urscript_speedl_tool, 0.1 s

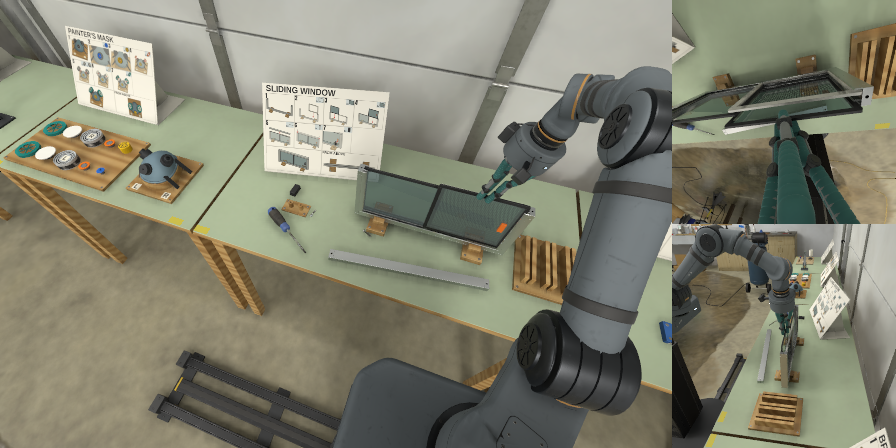R 378 631 529, -20 98 7, 96 19 19, 10. Base. Camera 880, 0 82 57, 100 0 0

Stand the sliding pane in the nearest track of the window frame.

speedl(in_tool([-0.005, 0.011, 0.016, 0.00, 0.00, 0.00]), a=5)
rq_move(254)
set_base([0.000, 0.000, 0.00])
